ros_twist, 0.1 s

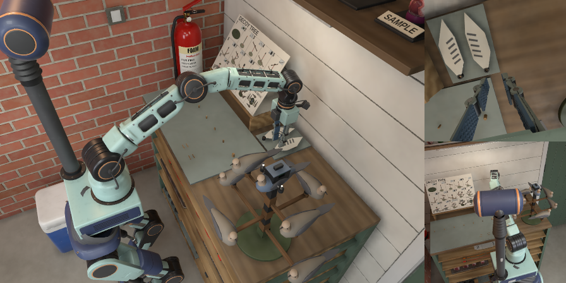R 695 -36 114, 0 0 -100, 1 -100 0, 32. Base. Camera 35 -785 1092, 30 63 -72, 90 -43 0

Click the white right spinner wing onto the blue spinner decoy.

twist: {linear: {x: 0.009, y: 0.063, z: -0.116}, angular: {x: 0.00, y: 0.00, z: 0.00}}
gripper: {position: 0.032}
cmd_vel: {linear: {x: 0.000, y: 0.000}, angular: {z: 0.00}}
